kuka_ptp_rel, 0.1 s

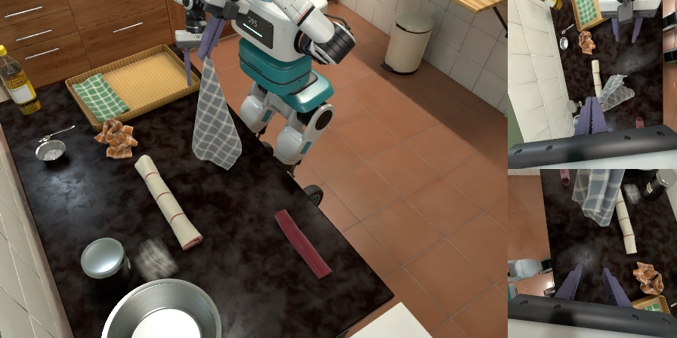R joints 107 27 -82 117 -85 82 29, 390 6 987, 24 27 -93, 89 -44 10, 50. L joints 135 39 -82 93 105 -103 -39, 462 176 1220, 49 -6 -87, -86 11 -50, 2. Torso joints 277. Base. Camera 974 1015 1897, -41 -50 -77, -77 63 0

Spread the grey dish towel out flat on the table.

R: PTP_REL {A1 0.54, A2 -0.26, A3 0.25, A4 2.26, A5 -2.35, A6 -1.10, A7 5.32}
L: GRIP(0.0)
